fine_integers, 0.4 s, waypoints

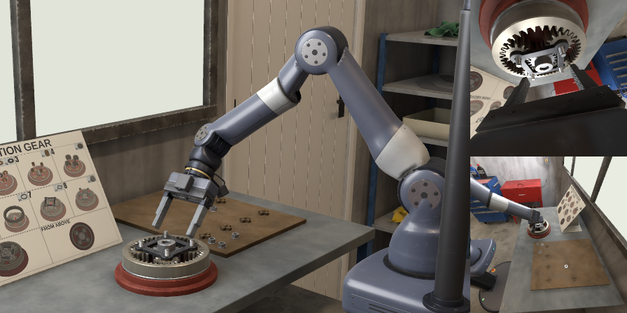R 528 274 109, -6 65 -76, -100 -9 0, 85. Base. Camera -532 1414 673, 60 -76 -25, -78 -62 2
52795,27384,10919,-18983,17373,7003,8468,0,0,0

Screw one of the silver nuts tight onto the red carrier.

51655,18421,10945,-24385,13508,6946,3118,3,3,2
